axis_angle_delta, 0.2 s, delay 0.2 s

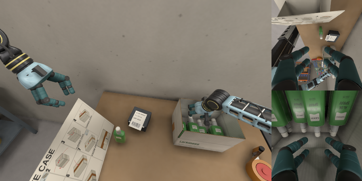R 499 -348 141, 29 -5 -96, 15 99 0, 43, tips 19 -30 131, 19 30 131, -19 30 131, -19 -29 131. L 396 253 418, -13 -48 -87, 97 -26 -1, 38, tips 19 27 131, 19 -27 132, -19 -27 131, -19 27 131. Base. Head 0 49. Camera 132 0 756, 66 0 -75, 0 -100 0

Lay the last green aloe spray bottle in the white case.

right position: -0.2 0.1 9.6; rotation: 0.34 0.92 0.19 0.4; gripper: 4.4; thumb: 0.0 0.0 0.0; index: 0.0 0.0 0.0; middle: 0.0 0.0 0.0; ring: 0.0 0.0 0.0
left position: 0.0 0.0 0.0; thumb: 0.0 0.0 0.0; middle: 0.0 0.0 0.0; ring: 0.0 0.0 0.0
base: 0.0 0.0 0.0
head: -0.1 0.0
